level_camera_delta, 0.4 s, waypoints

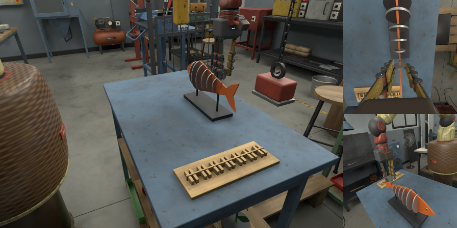R 184 261 766, -1 100 -1, 92 1 39, 31. Base. Camera 459, -2 50 87, 100 3 0

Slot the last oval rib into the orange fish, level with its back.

R500529500501496500487
